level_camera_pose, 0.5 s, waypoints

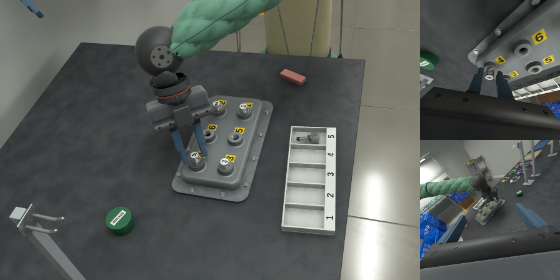R -384 433 846, 62 27 -74, -79 27 -56, 110. L -132 651 559, 13 93 -36, 95 -1 32, 29. Camera 718, -11 74 67, 99 15 0
R404608461562527426421527444110 L467663390513593464595499532029

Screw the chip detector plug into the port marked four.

R404608462562527426421527444110 L468663388501600498594500533029
